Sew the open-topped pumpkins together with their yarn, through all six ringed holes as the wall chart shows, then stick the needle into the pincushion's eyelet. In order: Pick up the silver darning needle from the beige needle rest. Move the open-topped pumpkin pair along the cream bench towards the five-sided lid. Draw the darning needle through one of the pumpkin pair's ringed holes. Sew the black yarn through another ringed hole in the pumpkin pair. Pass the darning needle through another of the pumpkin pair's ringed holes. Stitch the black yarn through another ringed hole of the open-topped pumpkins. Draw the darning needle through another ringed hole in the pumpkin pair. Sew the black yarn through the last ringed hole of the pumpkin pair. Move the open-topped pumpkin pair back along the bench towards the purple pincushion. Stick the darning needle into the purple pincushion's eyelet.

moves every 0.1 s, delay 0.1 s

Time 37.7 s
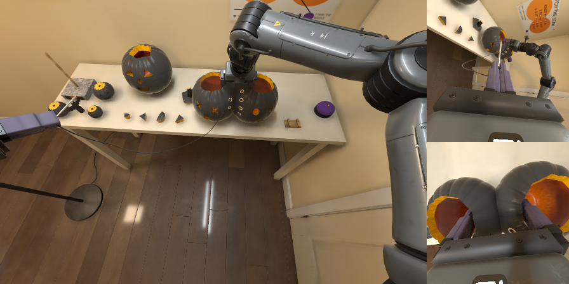C562 R519622378502591540600500495094e572547304 L417576305563544564559420496004e359568188

R500482498 L545508522486494492500
R500478497e499482494 L552509525483493490500e504493551
R501476495499502501460e499478492 L554510526482493489500
R505480494498506504460e504484493 L555509527483493489500
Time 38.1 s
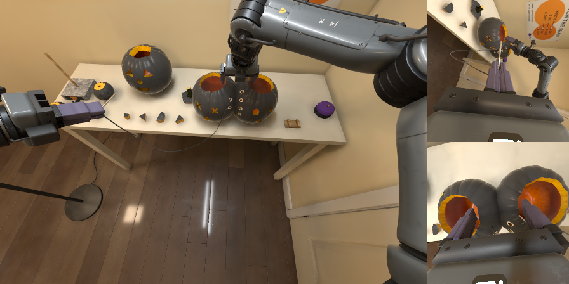C562 R519613376502592540600501494094e572540301 L439580316564550558546414522004e361566210

R510485494496511507460e509489494 L556510527482493489500
R515490496493517511500e513495496 L556510526482493489500
R519495499491522515460e518501498 L556509526483493490500
R521498500491524516460 L556509526483493490500
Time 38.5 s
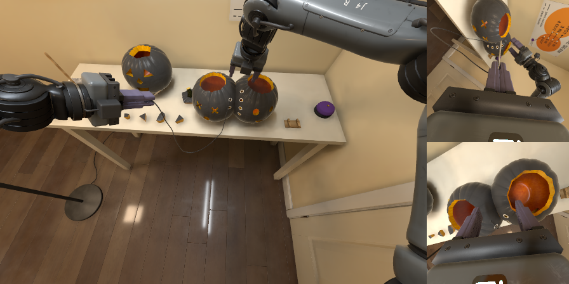C562 R525609374495595531594515468055e578538299 L464584328567554551528418549004e371564236

R521498500491524516460 L556509526482492489500
R521498500490524517460e522505496 L555509527482492489500
R521498500490525517460e523504495 L555508527482493489500
R520498501491524516465 L556508526483493489500
